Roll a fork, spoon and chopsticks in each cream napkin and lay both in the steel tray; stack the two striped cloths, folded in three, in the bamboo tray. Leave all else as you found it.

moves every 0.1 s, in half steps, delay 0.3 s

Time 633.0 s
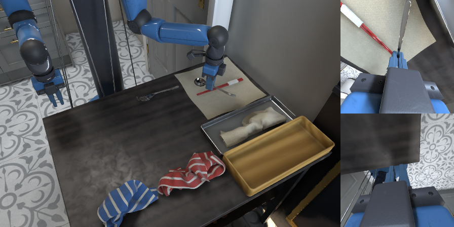C550 R397683418500600500411500454014e359637487 L543688443500600500457500410005e473637482

L521502513500466500500
L521502513500466500500
L521502513500466500500
L521502513500466500500
L521502513500464500500
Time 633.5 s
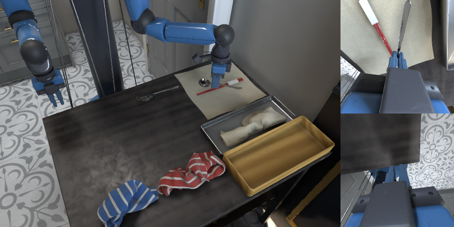C550 R397683418500600500411500454014e359637487 L548689447500600500489500401005e477636482

L521502513500466498500
L521502513500466498500
L521504513500466500500
L519504511500468500500
L517506511500472500500
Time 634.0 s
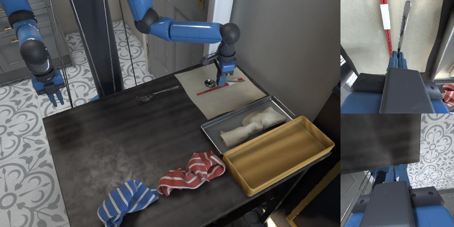C550 R397683418499600500411500454014e359637487 L554690450500600500522500402005e480635481

L512512507500482500500
L506518504500490500500
L500522502
L500522500
L498522500
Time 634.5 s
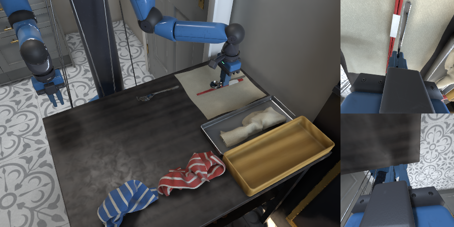C550 R397683418499600500411500454014e359637487 L559692453500600500545500411005e484635481

L500520500
L500512500
L500506500
hold
hold
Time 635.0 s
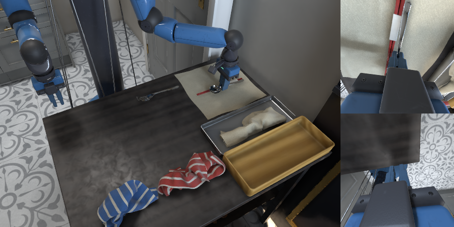C550 R397683418499600500411500454014e359637487 L559698453500600500546500411005e484635481

hold
L500498500500500500511
hold
hold
hold
hold
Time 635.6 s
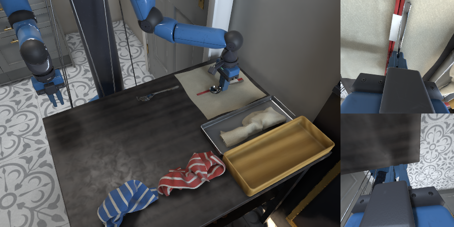C550 R397683418499600500411500454014e359637487 L559699453500600500546500411005e484635481

hold
hold
hold
L502480500
L508460498
L514454497
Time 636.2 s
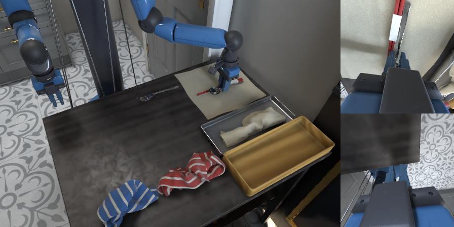C550 R397683418499600500411500454014e359637487 L559699453500600500546500411016e484635481

L518458499500500500504
L532464498
L542470498500500502508
L548476497
L546482500
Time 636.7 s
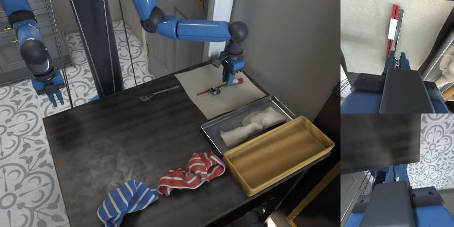C550 R397683418500600500411500454014e359637487 L562689452500600500546499411016e486634480

L532488500
L516492499
L506496500
hold
hold
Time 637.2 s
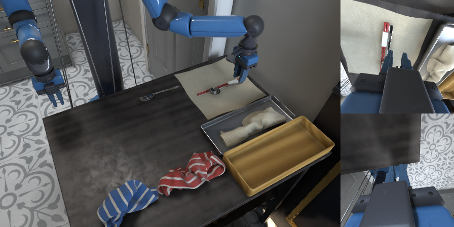C550 R397683418499600500411500454014e359637487 L573684452499600500546500411024e497630477

hold
L498500498
L492500492 B500502502
L487498487500502500500 B499504504
L483500483500504500500 B498506507
L479502479500504500500 B498508509
L473502475500504500500 B498509511
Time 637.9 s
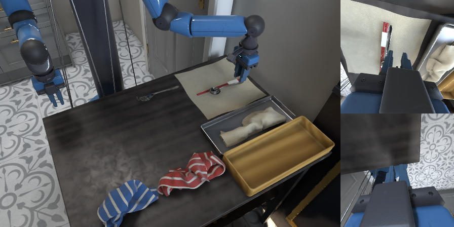C550 R398683418500600500411500454014e359637487 L573684452499600500546500411024e498629477

L469500467500504500500 B498511512
L461500463500506500500 B497512514
L459498461500506500500 B497513515
L458500460500506500500 B497514516
L454500458500508500500 B496515516
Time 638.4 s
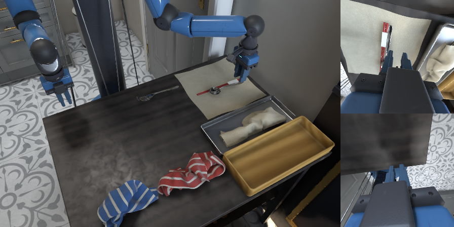C550 R406683419499600500413500451014e364637486 L573684452500600500546500411024e499631480

L453500455500508500500 B496515517
L453500456500506502500 B496515518
L454500456498506502500 B497515518
L455500455498508500500 B496515517
L455500459500508500500 B497514516
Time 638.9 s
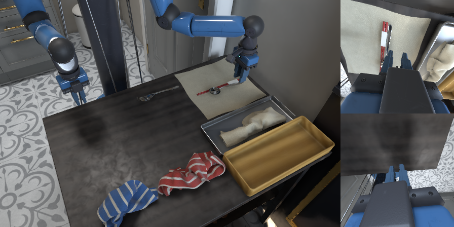C550 R419683420499600500416500446014e374637485 L573684451500600500545500411024e501633485

L459500462500506500500 B497513515
L461500464500506500500 B497512514
L466498466 B497511513
L471498472500504502500 B498510512
L475500479500504502500 B498508510
